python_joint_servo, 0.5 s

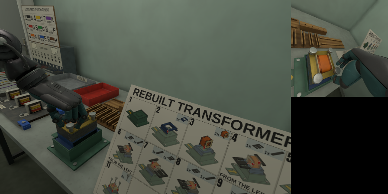R joints 8 88 53 -27 -62 48, 658 -148 136, -1 0 -100, 65 -76 -1, 30, tips 15 25 122, 24 70 123, 6 70 123, -9 31 79, -18 32 70. Torso joints 709. Base. Camera 463 -506 402, 79 45 -42, 53 -84 8
arm.servo_j([0.141, 1.530, 0.053, -0.464, -1.075, 0.842])
arm.gripper.move(0.030)
arm.move_thumb(0.015, 0.025, 0.122)
arm.move_index(0.024, 0.070, 0.123)
arm.move_middle(0.006, 0.070, 0.123)
arm.move_ring(-0.009, 0.031, 0.079)
arm.move_little(-0.018, 0.032, 0.070)
torso.move(0.709)
base.move(0.000, 0.000, 0.000)

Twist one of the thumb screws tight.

arm.servo_j([0.213, 1.522, 0.035, -0.218, -0.905, 0.358])
arm.move_thumb(0.016, 0.025, 0.122)
arm.move_ring(-0.009, 0.031, 0.078)
arm.move_little(-0.018, 0.033, 0.070)
